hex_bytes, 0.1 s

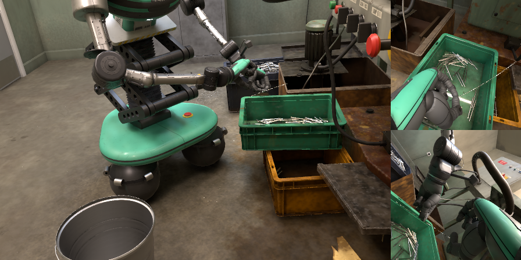R 165 483 1303, 70 66 28, 29 -62 73, 13, tips 17 28 107, 17 67 108, 6 43 74, -10 40 66, -21 39 60. L 208 575 1382, 9 76 -64, -85 -28 -45, 0, tips 18 -40 106, 19 -52 107, 7 -45 65, -10 -42 58, -22 -41 52. Camera 952, -5 46 89, 99 10 0

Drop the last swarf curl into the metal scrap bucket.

80683A8B97E98167FADD68008008008008008008008008008008008008008008007F58097F382582879EFFF800800800800800800800800800800800800800800800
